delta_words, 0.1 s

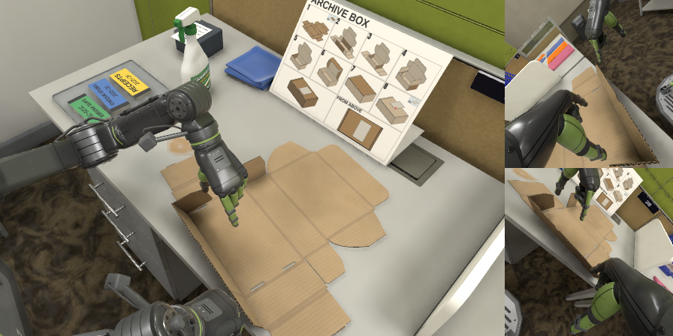R -68 691 232, -5 100 -6, 67 8 74, 71, tips 15 -12 123, 15 103 125, 6 44 77, -10 40 70, -21 38 63. L -61 674 481, -2 100 2, -62 -3 78, 62, tips 15 6 124, 15 -99 125, 7 -44 74, -10 -40 66, -21 -39 59. Base. Camera 781, 1 76 65, 100 -1 0

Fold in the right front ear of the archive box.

R right 0 open 1t500499500i500502499m500499498r500500498l500501497 L right 0 close 1t500500500i500500500m500500500r500500500l500500500 B500500500
